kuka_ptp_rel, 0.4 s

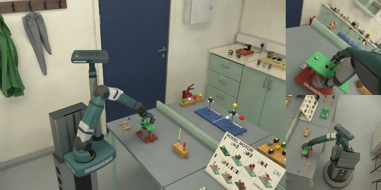R joints -91 21 111 11 11, 34 563 116, -12 1 -99, 14 99 -1, 61, tips 15 5 124, 24 82 126, 6 81 126. Torso joints 584. Base. Camera 1348 -635 1281, -67 59 -46, 65 76 1

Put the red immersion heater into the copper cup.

PTP_REL {A1 0.12, A2 -0.54, A3 -0.22, A4 0.76, A5 -0.09}
GRIP(70.3)
SET_thumb({thumb_x -0.5, thumb_y 2.8, thumb_z 0.1})
SET_index({index_x 0.0, index_y 3.1, index_z 0.0})
SET_middle({middle_x 0.0, middle_y 2.6, middle_z 0.2})
